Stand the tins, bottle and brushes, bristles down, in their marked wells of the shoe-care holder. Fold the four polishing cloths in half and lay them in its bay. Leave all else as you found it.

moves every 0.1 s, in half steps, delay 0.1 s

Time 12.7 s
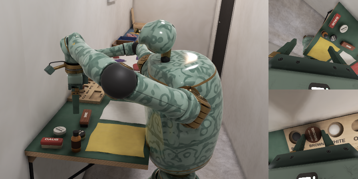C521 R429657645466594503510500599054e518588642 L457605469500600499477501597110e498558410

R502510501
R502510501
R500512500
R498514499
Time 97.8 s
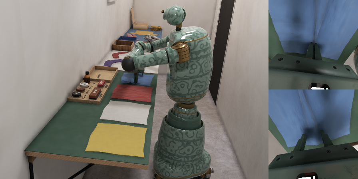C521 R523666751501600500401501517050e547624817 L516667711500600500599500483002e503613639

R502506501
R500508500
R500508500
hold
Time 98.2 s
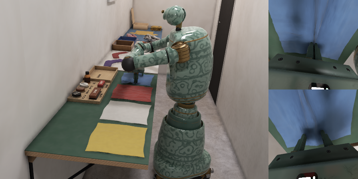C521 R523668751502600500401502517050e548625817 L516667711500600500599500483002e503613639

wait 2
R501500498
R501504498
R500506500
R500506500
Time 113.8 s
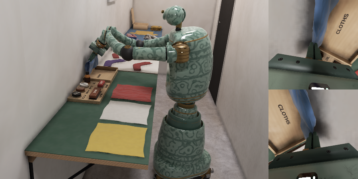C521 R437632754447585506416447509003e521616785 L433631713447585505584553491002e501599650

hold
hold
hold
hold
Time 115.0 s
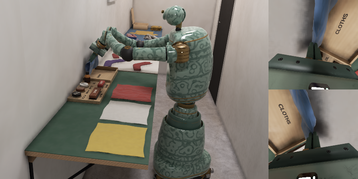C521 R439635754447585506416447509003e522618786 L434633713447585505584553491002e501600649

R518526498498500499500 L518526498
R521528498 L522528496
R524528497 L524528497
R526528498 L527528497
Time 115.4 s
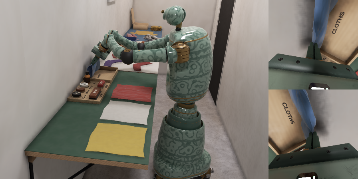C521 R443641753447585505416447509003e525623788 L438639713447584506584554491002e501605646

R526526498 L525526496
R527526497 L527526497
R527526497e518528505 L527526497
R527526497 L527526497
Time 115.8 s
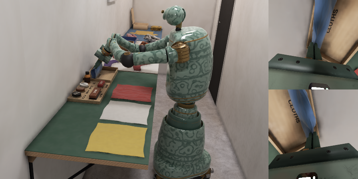C521 R448646753447585505416447509003e529628791 L444645712447584506584554491002e502608642

R524526497 L527526497
R524528497500502500500 L527526497
R526526498 L525526496
R527526497 L527526497500502497500
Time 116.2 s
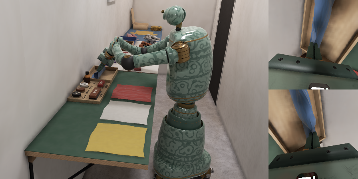C521 R453652752447585506416447510003e533633792 L449651711447584506584554491002e503612640

R528524495 L528524498
R528524498 L529524496500500500500
R528524498 L529524496
R528522495 L529522496
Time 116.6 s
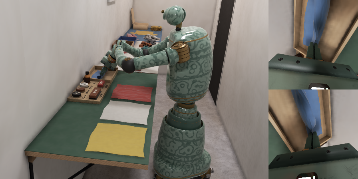C521 R459658751447585506416447509003e537637795 L455656711447585506584553491002e504616637

R527520497 L527522497
R523518499 L524518497
R518516498 L518514498
R514510498 L514510498
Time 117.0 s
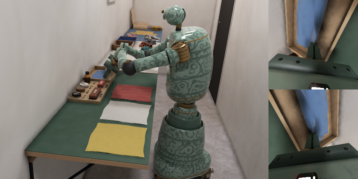C521 R464662751447585506416447509003e540639796 L460660710447585506584553491002e505618636

R508504499
hold
hold
R502498501500500500515 L500498500500500500515
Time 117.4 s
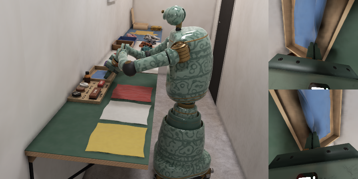C521 R465663751447585506416447509003e540640796 L460661710447585506584553491002e505619636

hold
hold
L503500500
hold
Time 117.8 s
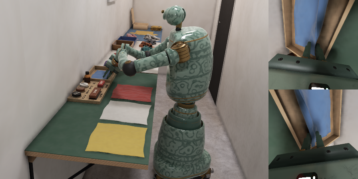C521 R465663751447585506416447509018e541640797 L460661710447585506584553491017e505619636

hold
hold
R503494500 L503492500
R506486499 L506484499
R509476497 L508476499
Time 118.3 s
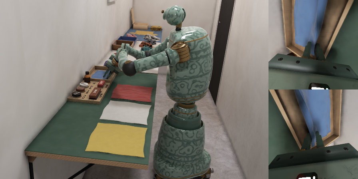C521 R465661751447585506416447510018e540640797 L461660710447585506584553491017e505618635

R512472496500500500503 L512472496500500500503
R516464494 L516464494500500497500
R522456489501498496511 L522454489500498493509
R530450477499498487500 L530448477499498487500
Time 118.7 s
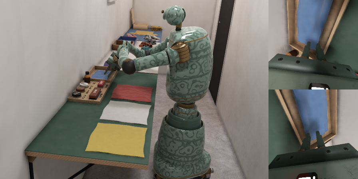C521 R469654749448585505415448509030e538637797 L464652709449586506585551491029e504614634

R540448464498500482505 L538446463497500483506
R549458444498500479500 L546458444498500479500
R556474430498500479503e451426490 L554474430496500478503
R559496419499500477500e454430482 L557494418496500478500
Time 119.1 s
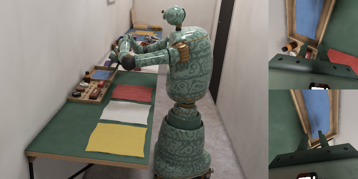C521 R478645739460592504409460510038e529626794 L474644698461592505591540490038e504606624

R560510417499500477503e461452465 L559508415498500479503
R561514416496500478500 L558516414498498479500
R559514415498500479503 L558516414498498479503
R561514413498500479500 L562514411498500479500
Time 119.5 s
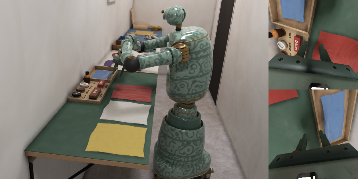C521 R490648721474597503404474510044e522617786 L485646680474596503596526490044e509605607

R561514413498500479503e477488435 L560514410498500479500
R562514414497500481500e484496433 L560514410497500481500
R561514416497500481503e488500430 L559516412497500481505
R558514416497500481500 L559516415498500479500
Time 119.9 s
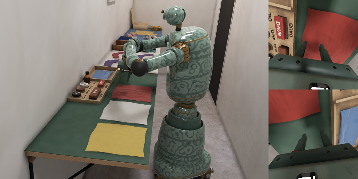C521 R503651703488599502401488511050e518615771 L498649662487599502599513489049e521604590

R556520417498498479500 L557520415498500479500
R547528426497498483500 L548528421497500483500
R536536437497500491500 L536538435498500489500
R522542452e518542454 L523542450
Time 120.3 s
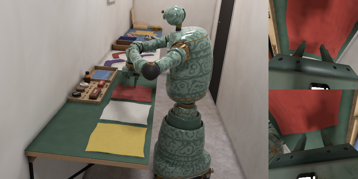C521 R513657687500600501401500511050e518618757 L507655645498600501599502489049e535604577

R511542464498500499500e521544463 L514542463
R507536476 L508536474
R504526483 L504526483
R503514492 L503514492
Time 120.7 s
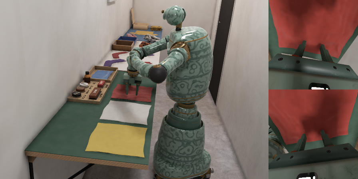C521 R515665681501600500401501510050e522625751 L509663639499600501599501489049e542605574

R502504497
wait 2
L500498500
R499496502
R495484507
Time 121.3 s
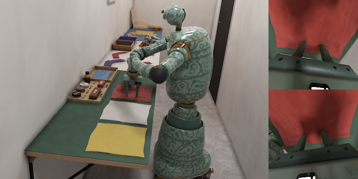C521 R515665681501600500401501510050e522626751 L509664639499600500599501489049e542605573

R492466511
R487448518
R482434526500500500497
R470436543e482452536
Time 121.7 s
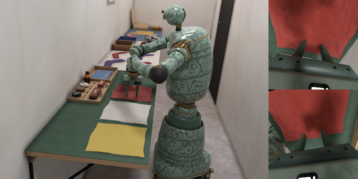C521 R512655685500600500401500510047e518617755 L509664639499600500599501489049e542605573

R460446560501500498494e487464550
R451466573e494480561
R444484580500500500494e500494566
R444496583e507504563
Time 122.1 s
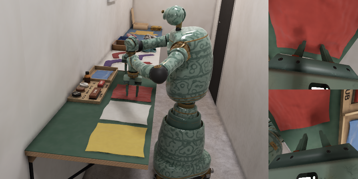C521 R502648699501600499401501510035e517612767 L509664639499600500599501489049e542605573

R443498585502500501493e509506560
R444498583
R444498583500500500494e508492555
R444496583
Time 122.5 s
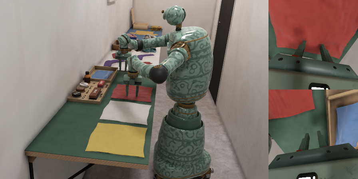C521 R489647717501600499401501510022e519613779 L509664639499600500599501489049e542605573

R444496583502502501494
R444498583
R444498580502500501494
R446496582
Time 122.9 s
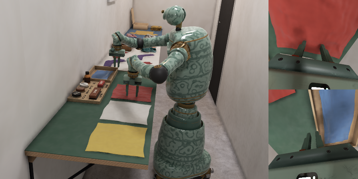C521 R477647735501600500401501511010e521612788 L509664639499600500599501489049e542605573

R446498582
R447508580e506500516
R453520567
R467534548
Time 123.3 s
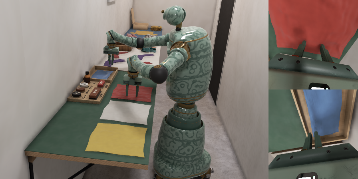C521 R466649751501600500401501511010e522613791 L509664639499600500599501489049e542606573

R481546528499500502503
R489550512499500502503
R493548507502500501494
R495538504502500501500
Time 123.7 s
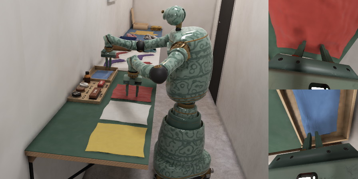C521 R463659755501600500401501510008e524619789 L509664639499600500599501489049e542606573

R497526505
R500512503
hold
R500500500
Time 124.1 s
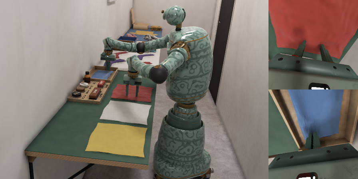C521 R462662756501600500401501511004e525621789 L509664639499600500599501489049e542606573

R500500500
hold
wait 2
R501502498
R501508498
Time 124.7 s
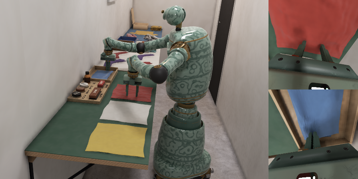C521 R462663756501600500401501511004e525621789 L509664639499600500599501489049e542606573

R501510498
R502510501
R502510501
R502512501
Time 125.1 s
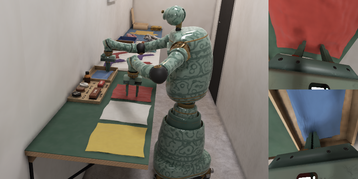C521 R462665756501600500401501511004e525623788 L509664639499600500599501489049e542606573

R501510498
R501508498
R502498501
R500498500
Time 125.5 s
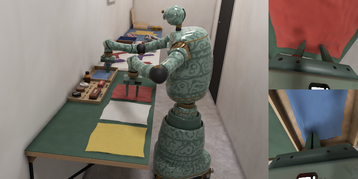C521 R463666756501600500401501511004e525623788 L509664639499600500599501489049e542606573

R500500500
hold
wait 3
R503500500
R506500499
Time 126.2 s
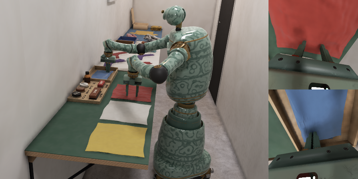C521 R463666756501600500401501511004e525623788 L509664639499600500599501489049e542606573

R511500498
R513500499
R513500499
R514500498
